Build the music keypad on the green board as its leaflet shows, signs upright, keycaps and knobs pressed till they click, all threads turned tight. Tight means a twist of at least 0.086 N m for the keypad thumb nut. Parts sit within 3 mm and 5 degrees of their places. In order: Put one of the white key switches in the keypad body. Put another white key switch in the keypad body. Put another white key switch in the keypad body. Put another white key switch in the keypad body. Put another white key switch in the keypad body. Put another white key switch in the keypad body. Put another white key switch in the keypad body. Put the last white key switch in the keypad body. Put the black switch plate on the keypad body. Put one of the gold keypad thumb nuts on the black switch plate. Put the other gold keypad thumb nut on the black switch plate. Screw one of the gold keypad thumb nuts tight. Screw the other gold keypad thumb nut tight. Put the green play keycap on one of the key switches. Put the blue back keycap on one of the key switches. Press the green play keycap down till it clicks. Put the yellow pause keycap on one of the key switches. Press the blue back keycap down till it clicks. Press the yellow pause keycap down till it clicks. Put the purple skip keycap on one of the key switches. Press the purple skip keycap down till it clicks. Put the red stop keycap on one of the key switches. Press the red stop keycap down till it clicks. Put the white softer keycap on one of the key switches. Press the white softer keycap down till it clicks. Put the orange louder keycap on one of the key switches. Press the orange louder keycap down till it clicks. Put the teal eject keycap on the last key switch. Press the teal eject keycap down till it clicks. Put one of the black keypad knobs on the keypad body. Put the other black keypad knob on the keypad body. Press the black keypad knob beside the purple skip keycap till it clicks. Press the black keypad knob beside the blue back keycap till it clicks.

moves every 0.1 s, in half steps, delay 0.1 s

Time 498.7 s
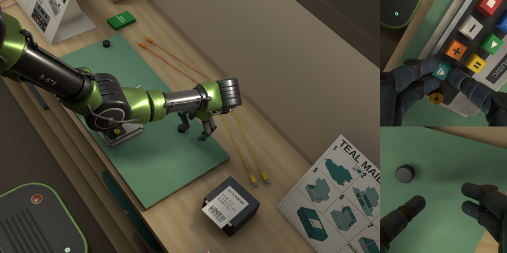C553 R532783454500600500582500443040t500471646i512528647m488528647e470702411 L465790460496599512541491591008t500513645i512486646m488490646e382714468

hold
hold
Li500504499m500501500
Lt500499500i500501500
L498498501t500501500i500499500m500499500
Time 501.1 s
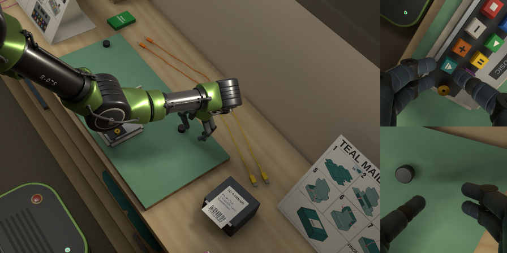C553 R532783454500600500582500443040t500471646i512528647m488528647e470702410 L464785458496600504541498591019t500519646i512483646m488483646e379715469

L488496487476500501500
L490496490483498500500
hold
L496498498
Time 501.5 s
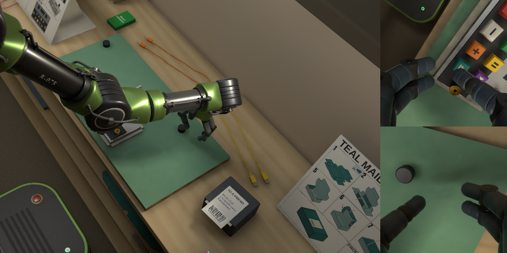C553 R532783454500600500582500443040t500471646i512528647m488528647e470702410 L462785455495599490541511591019t500519646i512482647m488483646e376716471

hold
hold
L498502497t500508500i500492500m500492500
L496506495t500510500i500490500m500490500
L496508495m500491500
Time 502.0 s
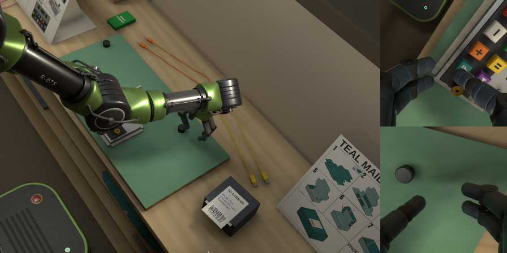C553 R532783454500600500582500443040t500471646i512528647m488528647e470702410 L462785454495599489540512591026t500523646i512479647m488479646e375716471

L498510497
L496512498
L497514500
L497516500
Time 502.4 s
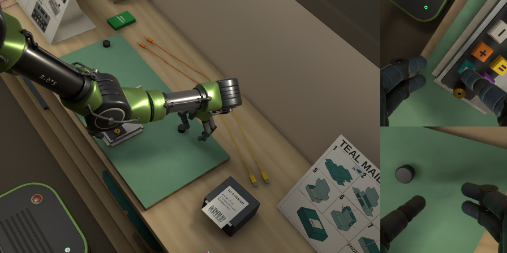C553 R532783454500600500582500443040t500471646i512528647m488528647e470702410 L462787454495599489540512591039t500529646i512473647m488472646e376716471

L497520500
hold
Lt500502501
L496502498t500503501
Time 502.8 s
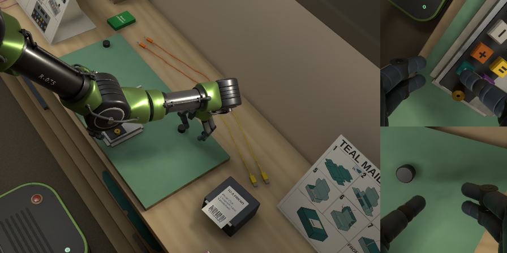C553 R531783454500600500582500443040t500471646i512528647m488528647e470702411 L462788454496599490540511591037t500527644i512473647m488472646e376716471

R498500501 L496488498497502502500
R490508510 L496478498t500504502
R480516523 L495472504498500501500
R464528545 L493476520500492500500t500500501
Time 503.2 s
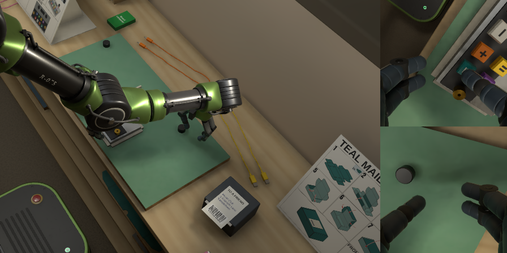C553 R531784455500600500582500443040t500471646i512528647m488528647e470702411 L462786454495599489541512591040t500530646i512473647m488472646e376716471

R453532560 L490482547502482499500t500499499
R454534559 L487490587502464499500
R464528545 L487494622504450499500t500499499
R479518526 L486500645504442499500
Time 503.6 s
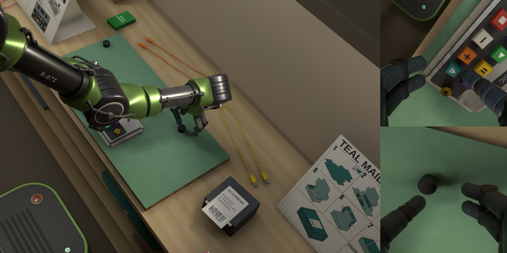C553 R525789463500600500582500443040t500471646i512528647m488528647e468702415 L461783460497599489532511594040t500529646i512473647m488472646e374717473

R488508511 L484500652504438499500
L483500655506436501500
L483500655507436500500
L483500655508436501500
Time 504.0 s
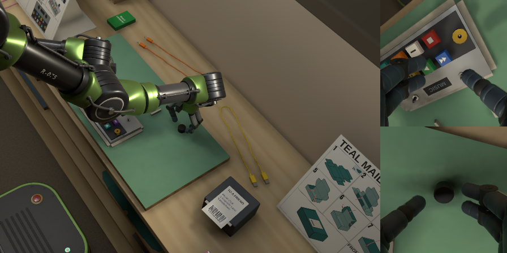C553 R523791466500600500582500443040t500471646i512528647m488528647e468702416 L459783489501600491493509599039t500529645i512473647m488472646e374717478

R497498500 L483500655508436501500
L483500658507436502500
L485500656507436502500
L485506656505436504500
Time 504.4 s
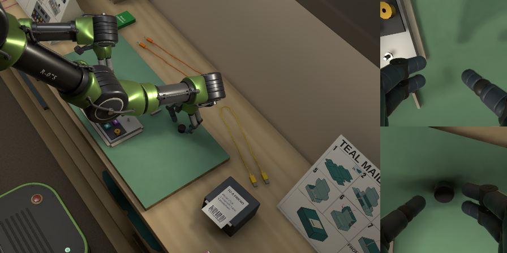C553 R523791466500600500582500443040t500471646i512528647m488528647e468702416 L457783512503600494461506592039t500529645i512473647m488472646e378716482

L485512656505438504500
L485522656506438505500
L484532649506438505500
L486532625505448504500
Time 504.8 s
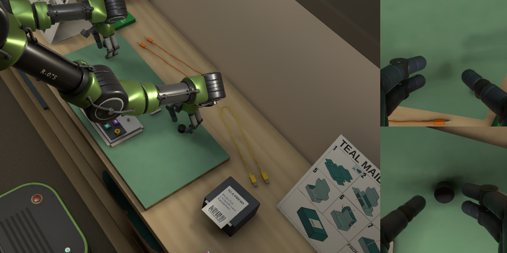C553 R523791466500600500582500443040t500471646i512528647m488528647e468702416 L454786542501600498427502568039t500529645i512473647m488472646e392709496

L488528591504462502500
L491516552
L494506522503490500500
hold
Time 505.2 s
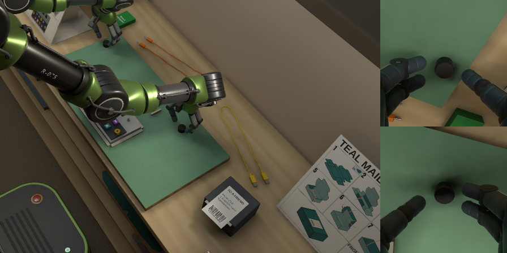C553 R523791466500600500582500443040t500471646i512528647m488528647e468702416 L453791557500600500414500551039t500529645i512473647m488472646e399703505

hold
L499498498500500500500
hold
hold
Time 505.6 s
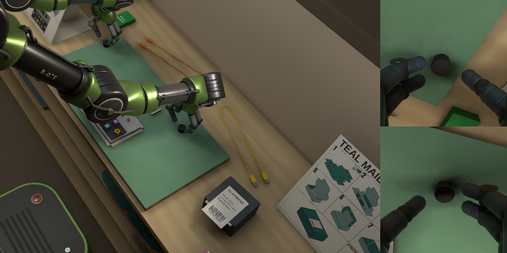C553 R523791466500600500582500443040t500471646i512528647m488528647e468702416 L452791557500600500414500550039t500529645i512473647m488472646e400703505

R497510500t500506500i500495500m500494500
R497520500
R497526500t500506500i500495500m500494500
R499522498t500506500i500495500m500494500
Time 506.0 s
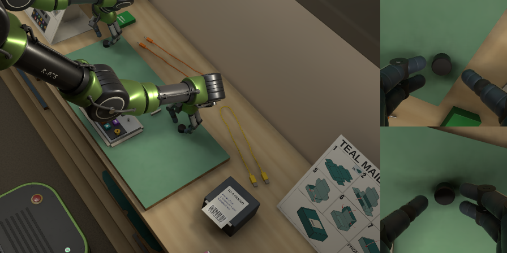C553 R523794466500600500582500443031t500476646i512524647m488523647e469701417 L453791558500600500414500550039t500529645i512473647m488472646e400703505

R499514498t500506500i500495500m500494500
Rt500506500i500495500m500494500
Ri500495500m500494500
Rt500501500i500495500m500499500
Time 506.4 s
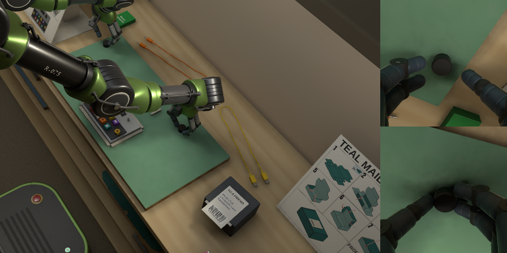C553 R523796466500600500582500443021t500481646i512519647m488518647e471699418 L453791558500600500414500550039t500529645i512473647m488472646e400703505

Rt500500499i500497500m500500499
R496498498t500506498i500498499m500495498
R497492500t500510497i500496498m500492498
R497484500t500509497i500497498m500493498
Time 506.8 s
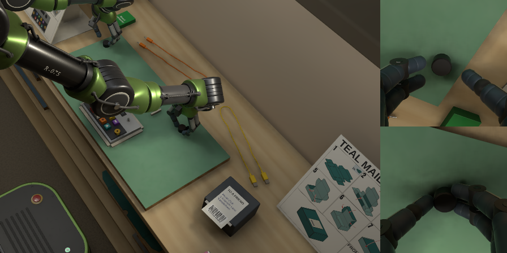C553 R523796466500600500582500443019t500481646i512517647m488518647e471699418 L453791558500600500414500550039t500529645i512473647m488472646e400703505

R497472500t500507498i500496498
R493462498i500495498
R473454500
R445452504500502500500
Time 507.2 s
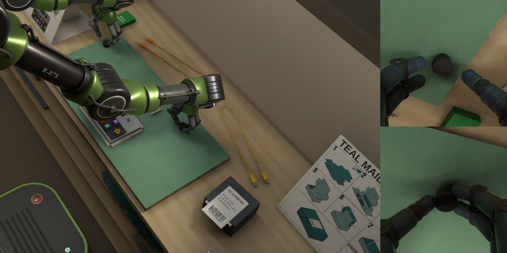C553 R522792466500600500582500443018t500483646i512517646m488517647e466703415 L453791558500600500414500550039t500529645i512473647m488472646e399703505

R398460507500504500500
R356470511500506500500t500508498m500492498
R327482512500508500500t500508497i500494498m500492497
R321492511500508500500t500509497
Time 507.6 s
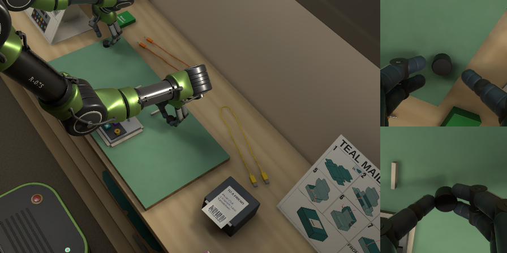C553 R505786468501600500581499441018t500483646i512517646m488517647e446713407 L453791558500600500414500550039t500529645i512473647m488472646e399703505

R350504510501508502500m500491497
R388514507
R438514504
R471508502t500507498m500492498
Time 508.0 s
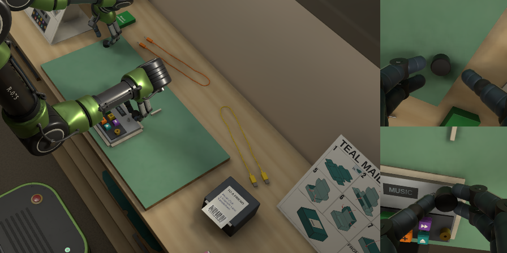C553 R481786470501600500578499438017t500483646i512517646m488517647e432717400 L452791558500600500414500550039t500529645i512473647m488472646e400703506

Rt500506498i500495499m500493498
hold
hold
hold
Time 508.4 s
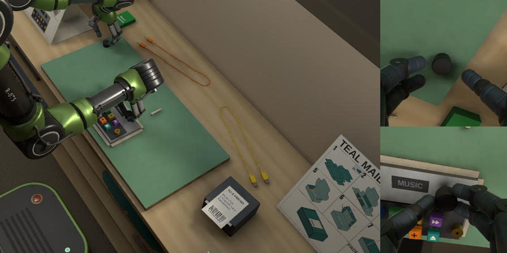C553 R479787470500600500578500438018t500483646i512517647m488517647e432717399 L453791558500600500414500550039t500529645i512473647m488472646e400703506

R498502497
R496506498497500500500
R496510498
R497512500
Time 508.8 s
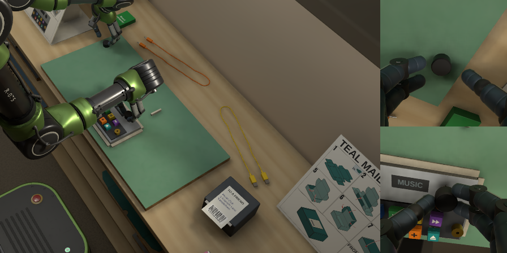C553 R479788470500600499578500438018t500483646i512517647m488517647e432717399 L452791558500600500414500550039t500529645i512473647m488472646e400703506

R499512498498500501500
R499512498
R499512498
R499514498
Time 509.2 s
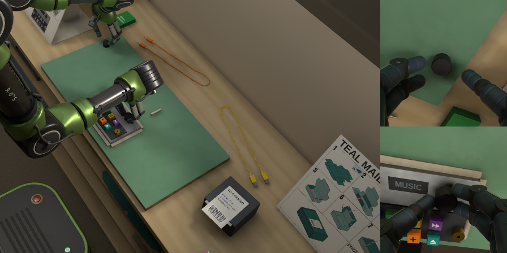C553 R479790470500600499578499438018t500483646i512517647m488517647e433717400 L453791558500600500414500550039t500529645i512473647m488472646e400703506

R499510498
hold
hold
Rt500507497
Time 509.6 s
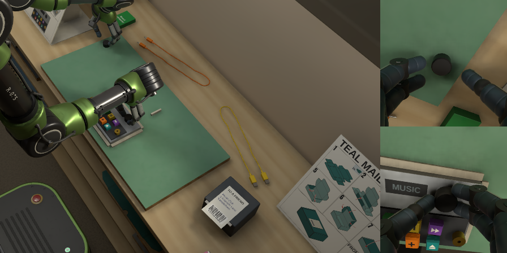C553 R479791470500600498578499438018t500483646i512517647m488517647e433717400 L452791558500600500414500550039t500529645i512473647m488472646e400703506

Rt500508497i500494498m500492497
hold
Rt500506498i500495498m500494498 L499500498t500496500i500505500m500504500
Rt500502500i500498500m500498500 L499510498i500506500m500505500
R497498500t500499500i500501500m500501500 L499520496t500496500i500506500
Rt500498500i500503500m500502500 L499526496t500496500i500506500m500505500
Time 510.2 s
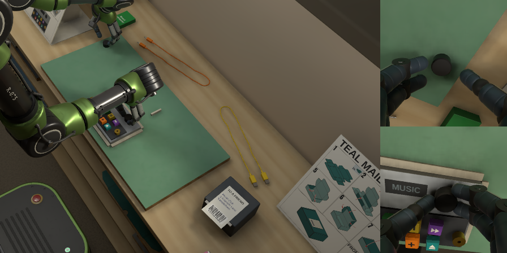C553 R479791470500600498578499438018t500482646i512517647m488517647e433717400 L453792558500600500414500550034t500526645i512476647m488475646e400703506

R497498500t500497500i500504500m500503500 L499522496t500496500i500506500m500505500
R499496498t500496500i500504500m500504500 L498514497t500496500i500506500m500505500
R499494498t500494500i500506500m500506500 Lt500496500i500506499m500505500
R499486498i500503500m500504500 Lt500496500i500506499m500505500
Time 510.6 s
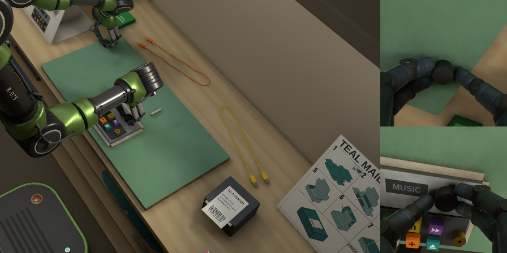C553 R479791470499600498578499438025t500479646i512521647m488521647e433717400 L453796557500600500414500550023t500522645i512483647m488481646e402701507

R498478497 L499498498t500501500i500501500m500505500
R502472496 Lt500499500i500501500m500501500
R507470492499500498500 Lt500495499i500503499m500502499
R518474484496500491500 L499492498t500493498i500504499
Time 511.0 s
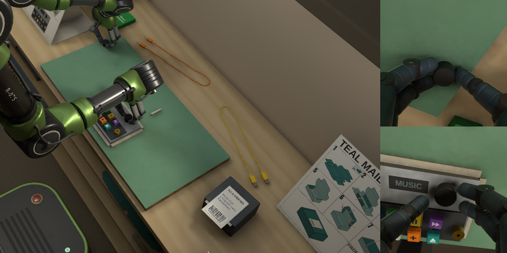C553 R479788470499600498578499438033t500475646i512524647m488524647e432717400 L453796557500600500414500550020t500521646i512485647m488484647e402701507

R526480478492500486500 L499486498i500504498m500503498
R526488478491500484500 L499472498i500505498m500505498
R521492482492500486500 L497464500
R513494488 L497470500
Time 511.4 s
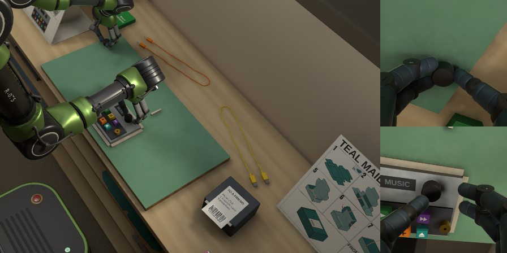C553 R483785466507600494578491438033t500475646i512524647m488524647e431718399 L453793557500600500414500550017t500519645i512485646m488483646e400703506

R505496494496500495500
hold
hold
L499498498
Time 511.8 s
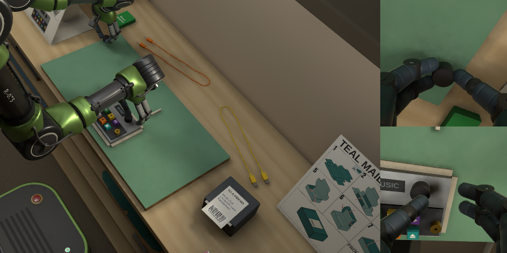C553 R485784465509599493578488438033t500475646i512524647m488524647e431718399 L453791557500600500414500550017t500519645i512486646m488483646e400703505

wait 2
L498498497
hold
L498498497
hold
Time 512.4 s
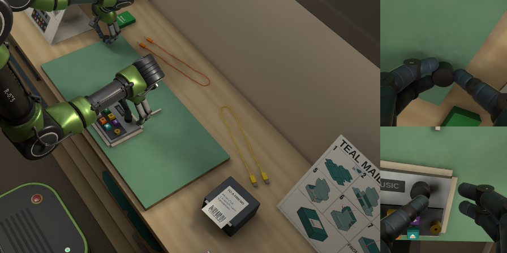C553 R485784465510599492578488438033t500475646i512524647m488524647e431718399 L453791557500600500414500550017t500519645i512486646m488483646e399703505

hold
R496504501
R494508502
R495510504
R497510502
R498512501
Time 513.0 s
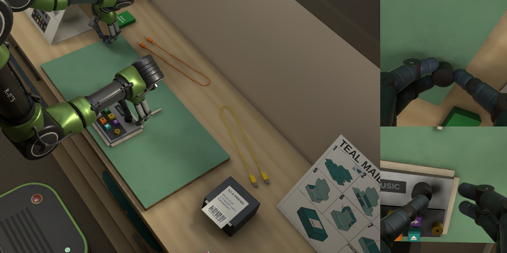C553 R484786466509599492578488438033t500475646i512524647m488524647e431717399 L453791557500600500414500550017t500519645i512486646m488483646e399703505

R497514500 L499496496500502500500
R499520498 L502482476500510500500
R498526497m500499499 L507468450500520500500
R499526496 L518464407500536500500
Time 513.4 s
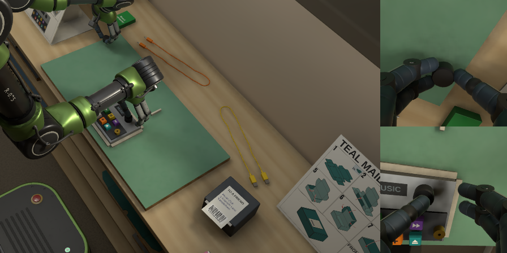C553 R484787466509599493578488438031t500476645i512524647m488524647e432717399 L453790556500600500414500552017t500519645i512486646m488483646e399704504

R501520494 L525472369500550500500
R502504493 L531484344500560500500t500494498
R502488493t500495503 L532492336500564500500i500505499m500506499
R502478493t500494503 L533496333498566501500t500493497i500506498m500506498
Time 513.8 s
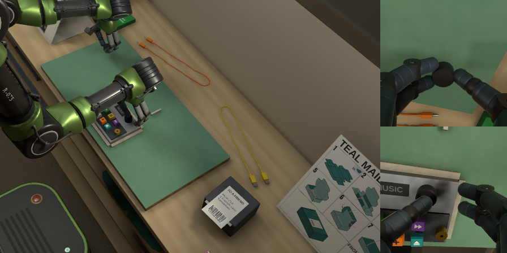C553 R484788467509599494578489438029t500478644i512524647m488523646e432717399 L456785537500600500430500572017t500519645i512486646m488483646e391711492

R502472493 L530498333498566501500t500493498
R512472479501500502500t500499500 L527498332500566500500m500507498
R528476457504500505500t500502499 L525500336499562498500
R557486420507500510500 L521508364499552498500
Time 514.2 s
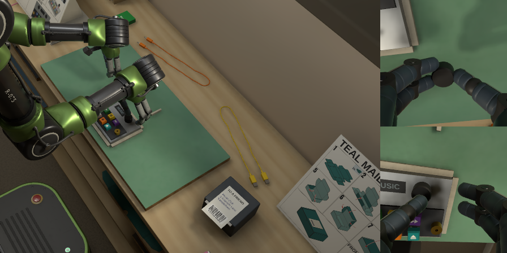C553 R485784465509599493578489438034t500473647i512524647m488523646e431718399 L462785509499600501463499593017t500519645i512486646m488484646e384714481

R581494392511500512500 L516516401497538500500
R580502393510500513500 L510514443497522500500
R562502416507500510500 Lt500494498i500504499m500505498
R534502452 Lt500495499i500503499
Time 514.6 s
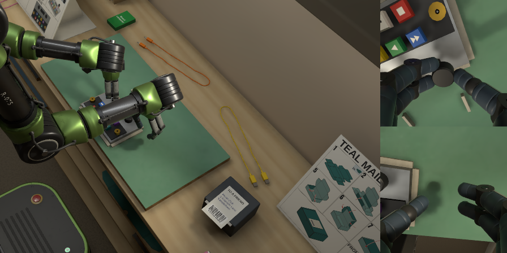C553 R496783450503600498578497438032t500475646i512524647m488523646e434717397 L465786490500600501487499599017t500519645i512486646m488484647e383715476

R513500478501500502500
R500498493 L496500501
Lm500504499
hold
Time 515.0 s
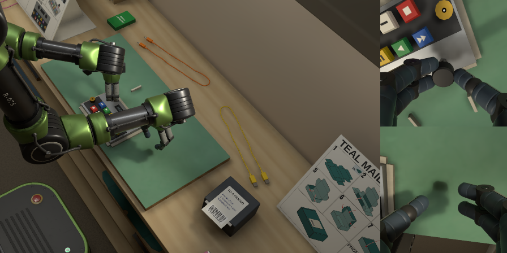C553 R501783444500600500578500438032t500475646i512524647m488523646e436717396 L465787489500600500489500599017t500519645i512486646m488484646e383715476

hold
hold
hold
R498498501 L498500501
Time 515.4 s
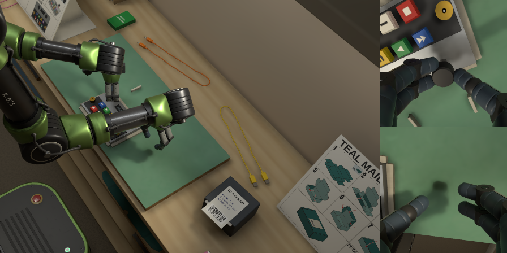C553 R501783444500600500578500438032t500475646i512524647m488523646e436717396 L466787489500600500488500599017t500519645i512486646m488483647e383715476

hold
L497498502
R498500501 L498498501
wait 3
L497502500
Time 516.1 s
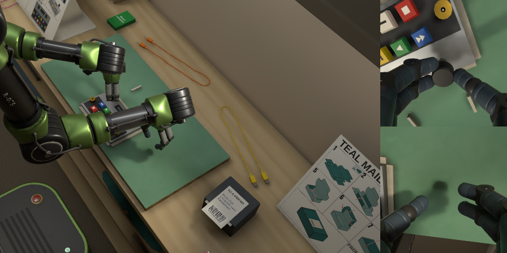C553 R501783444500600500578500438032t500475646i512524647m488523646e437717396 L466787489500600500488500599017t500519645i512486647m488483647e383715476

L494506499499502498500
L493508498
L493508498
L496508498499500498500
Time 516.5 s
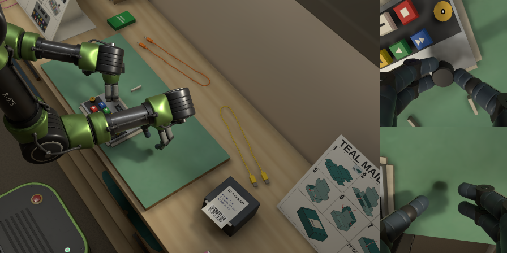C553 R501783444500600500578500438032t500475646i512524647m488523646e437717396 L465788489500600499489501599017t500519645i512486647m488483647e382715476

L497508500
L497510500
L498510501
L498510501
